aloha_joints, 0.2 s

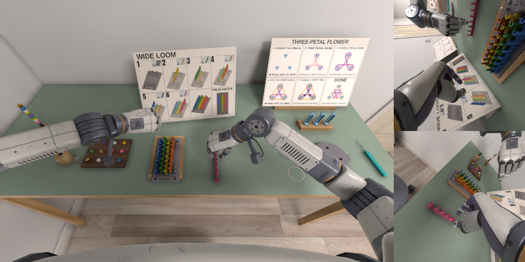R joints 33 36 -49 108 69 -70 -41, 448 -75 54, 7 0 -100, 2 100 0, 5, tips 15 33 124, 16 61 125, 6 44 74, -10 40 66, -22 39 60. L joints 58 64 -82 119 37 -22 -30, 545 164 143, 79 -1 -62, 1 100 0, 5, tips 15 -33 124, 15 -61 125, 7 -44 75, -10 -40 65, -21 -39 60. Torso joints 709. Base. Head 0 53. Camera 124 0 633, 61 0 -80, 0 -100 0
[1.016, 1.111, -1.430, 2.079, 0.654, -0.381, -0.526, 0.05, 0.015, -0.033, 0.124, 0.015, -0.061, 0.125, 0.007, -0.044, 0.075, -0.010, -0.040, 0.065, -0.021, -0.039, 0.060, 0.578, 0.633, -0.850, 1.884, 1.209, -1.227, -0.719, 0.05, 0.015, 0.033, 0.124, 0.016, 0.061, 0.125, 0.006, 0.044, 0.074, -0.010, 0.040, 0.066, -0.022, 0.039, 0.060, 0.709, 0.000, 0.000, 0.000, 0.000, 0.921]

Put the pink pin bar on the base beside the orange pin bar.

[1.016, 1.111, -1.430, 2.079, 0.654, -0.381, -0.525, 0.05, 0.014, -0.033, 0.124, 0.015, -0.061, 0.125, 0.007, -0.043, 0.075, -0.010, -0.040, 0.065, -0.021, -0.039, 0.059, 0.564, 0.629, -0.857, 1.863, 1.200, -1.207, -0.741, 0.05, 0.015, 0.032, 0.124, 0.015, 0.061, 0.126, 0.006, 0.044, 0.074, -0.010, 0.040, 0.066, -0.021, 0.039, 0.059, 0.709, 0.000, 0.000, 0.000, 0.000, 0.921]
